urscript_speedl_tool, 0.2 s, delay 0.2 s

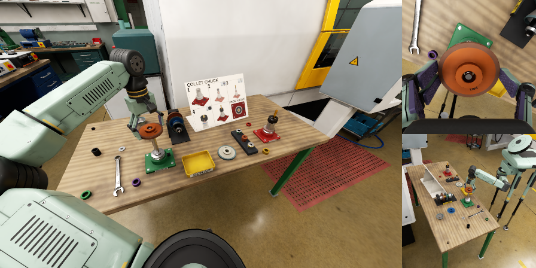R -208 346 425, 1 100 -1, 69 0 73, 99. Base. Head -7 41. Camera 556, 0 66 75, 100 0 0

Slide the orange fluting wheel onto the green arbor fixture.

speedl(in_tool([-0.001, -0.001, 0.047, 0.00, 0.03, 0.00]), a=5)
rq_move(57)
set_base([0.000, 0.000, 0.00])
set_head([0.00, 0.00])
